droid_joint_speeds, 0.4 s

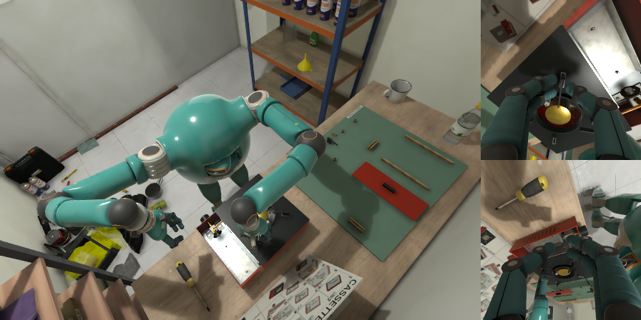R joints 127 106 -72 126 -53 89 64, 359 -262 201, 7 26 -96, -98 19 -2, 17, tips 0 -18 145, 12 17 147, -12 16 146. L joints 126 32 -75 83 -79 98 -41, 485 -40 122, 6 8 -99, -50 -86 -10, 11, tips 0 15 145, 12 -14 147, -12 -14 146. Torso joints 409. Base. Camera 719 -118 972, -53 18 -83, 49 86 -13

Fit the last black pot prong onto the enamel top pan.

[0.00, 0.00, 0.00, 0.00, 0.00, 0.00, 0.00, 0.86, 0.000, 0.000, 0.000, 0.000, 0.000, 0.000, 0.000, 0.000, 0.000, 0.06, 0.00, 0.04, -0.05, 0.05, 0.07, -0.03, 0.91, 0.000, 0.000, 0.000, 0.000, 0.000, 0.000, 0.000, 0.000, 0.000, 0.000, 0.000, 0.000, 0.000]
